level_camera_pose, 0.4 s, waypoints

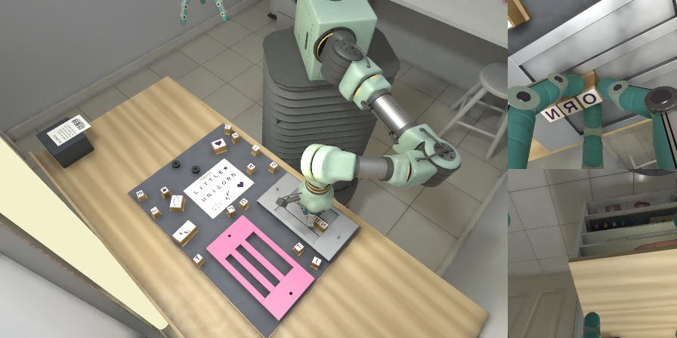R -181 646 1111, 0 100 0, 13 0 -99, 142, tips 0 -82 147, 71 41 147, -71 41 147. L 148 827 423, 2 100 -1, -74 2 68, 17, tips 0 14 146, 15 -8 147, -15 -8 147. Base. Camera 882, -1 82 57, 100 1 0
R455661528500600500513500401142t500500500i500500500m500500500 L537707356502600499426502568017t500500500i500500500m500500500 B500500500

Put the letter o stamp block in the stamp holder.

L537706356502600499426502568029t500508500i506496499m494496499
